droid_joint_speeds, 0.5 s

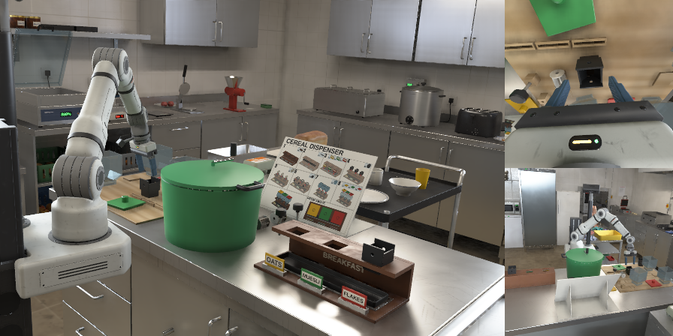R joints -50 40 89 -12 42 49, 490 466 116, 21 3 -98, -16 99 0, 75. Torso joints 589. Base. Camera -387 -1312 641, 60 76 -25, 79 -61 5

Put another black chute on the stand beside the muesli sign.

[0.00, 0.01, 0.00, 0.00, -0.01, 0.00, 0.32, 0.000, 0.000, 0.000, 0.000]
